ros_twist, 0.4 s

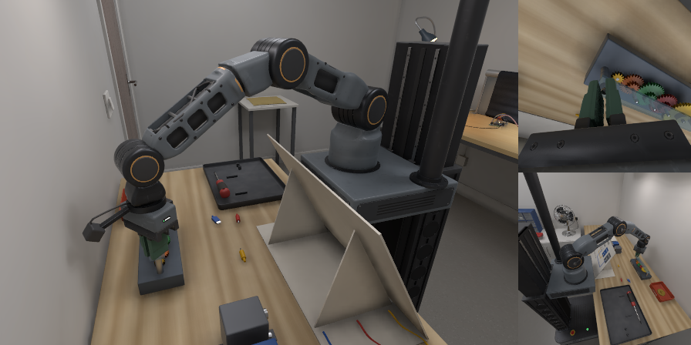R 621 185 99, -1 0 -100, 65 -76 0, 8. Base. Camera 566 717 498, -26 -86 -43, -96 29 -1

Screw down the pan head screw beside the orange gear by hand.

twist: {linear: {x: 0.000, y: 0.000, z: 0.000}, angular: {x: 0.00, y: 0.00, z: 0.84}}
gripper: {position: 0.016}
cmd_vel: {linear: {x: 0.000, y: 0.000}, angular: {z: 0.000}}
